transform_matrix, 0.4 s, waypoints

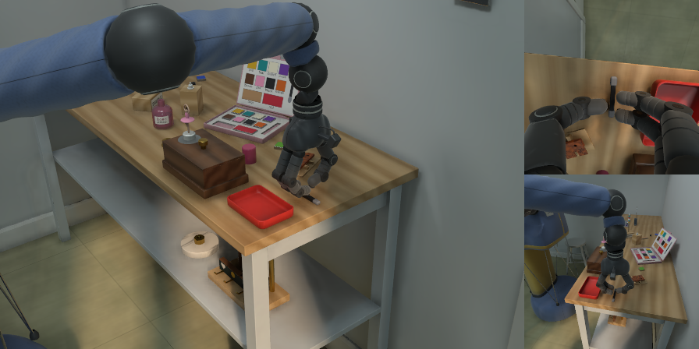R 751 -541 24, 0 1 -100, -100 -6 0, 12, tips 0 -18 158, 15 16 160, -15 16 160. Base. Camera 12 -1457 717, 49 72 -49, 82 -58 -3
matrix: 0.060 -0.998 0.003 0.751 -0.998 -0.059 0.011 -0.541 -0.011 -0.004 -1.000 0.024; gripper: 0.012; thumb: 0.000 -0.018 0.158; index: 0.015 0.016 0.160; middle: -0.015 0.016 0.160
base: 0.000 0.000 0.000

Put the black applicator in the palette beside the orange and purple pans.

matrix: 0.060 -0.998 0.003 0.750 -0.998 -0.060 0.011 -0.542 -0.011 -0.004 -1.000 0.011; gripper: 0.007; thumb: 0.000 -0.014 0.158; index: 0.015 0.012 0.160; middle: -0.015 0.012 0.160
